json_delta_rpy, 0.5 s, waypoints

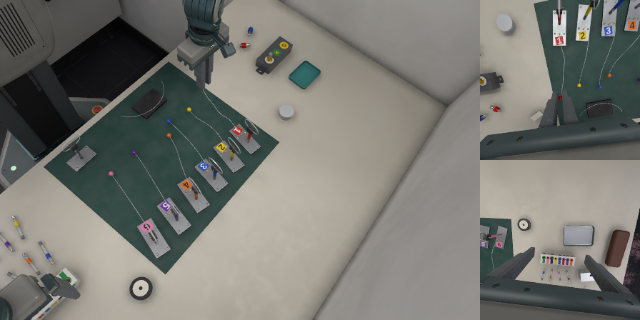R 669 -272 150, 0 0 -100, 0 -100 0, 128. L 447 335 72, 0 0 -100, 6 -100 0, 11. Camera 880 -82 869, -23 36 -90, 72 69 9

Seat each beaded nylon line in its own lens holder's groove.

{"right": {"position": {"x": 0.0, "y": -0.5, "z": -0.3}, "rotation": {"roll": 0.0, "pitch": -0.1, "yaw": 0.0}}, "left": {"position": {"x": -12.1, "y": -10.5, "z": -57.4}, "rotation": {"roll": -0.2, "pitch": 0.4, "yaw": 0.0}, "grip": 0.08}}
